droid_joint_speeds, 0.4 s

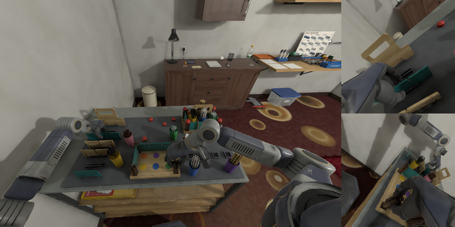R joints 57 65 -93 113 84 -65 -31, 366 -79 110, 0 0 -100, 11 99 0, 19, tips 14 29 124, 24 62 126, 7 63 125, -10 42 56, -22 41 51. L joints 49 57 -67 69 48 -60 5, 632 315 69, 0 0 -100, -99 11 0, 22, tips 15 -28 125, 24 -65 125, 6 -65 125, -10 -40 66, -21 -39 59. Torso joints 599. Base. Camera 116 -13 647, 73 -12 -67, -16 -99 0

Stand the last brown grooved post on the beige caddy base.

[0.00, 0.00, -0.01, -0.01, -0.01, 0.00, 0.00, 0.96, 0.000, 0.000, 0.000, 0.000, 0.000, 0.000, 0.000, 0.000, 0.000, 0.000, 0.000, 0.000, 0.000, 0.000, 0.000, 0.00, 0.00, 0.00, 0.00, 0.00, 0.00, 0.01, 0.77, 0.000, 0.000, 0.000, 0.000, 0.000, 0.000, 0.000, 0.000, 0.000, 0.000, 0.000, 0.000, 0.000, 0.000, 0.000, 0.000, 0.000, 0.000, 0.000]
